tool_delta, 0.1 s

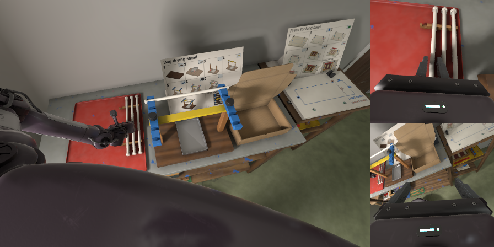R 579 402 33, -21 64 74, 96 26 5, 110. L -313 775 442, -14 71 69, 98 0 19, 22. Base. Head 17 60. Camera 806, 0 87 50, 100 0 0

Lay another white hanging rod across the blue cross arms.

R500500500500500500500 L498500509500500500500 B500500500 E500500
